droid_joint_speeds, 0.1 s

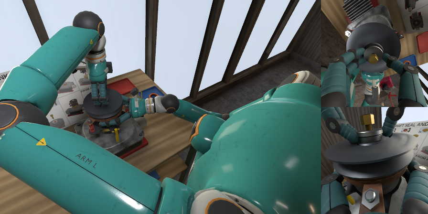R joints 31 11 -32 112 -159 39 -84, 501 101 208, 66 74 -13, 74 -67 -7, 107, tips 0 -63 146, 12 60 147, -12 62 147. L joints 102 46 -70 85 -81 97 19, 502 99 277, 0 0 -100, 74 -67 0, 36, tips 0 26 144, 12 -29 146, -12 -26 146. Torso joints 479. Base. Camera 72 326 708, 44 -55 -71, -74 -67 7

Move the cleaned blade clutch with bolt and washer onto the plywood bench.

[-0.02, 0.00, -0.01, -0.01, -0.01, -0.04, -0.01, 0.12, 0.000, -0.016, 0.000, 0.000, 0.018, -0.001, 0.000, 0.019, -0.001, 0.03, 0.00, 0.01, -0.02, 0.02, 0.04, 0.03, 0.68, 0.000, 0.019, 0.005, 0.000, -0.019, 0.004, 0.000, -0.015, 0.004, 0.000, 0.000, 0.000, 0.00]
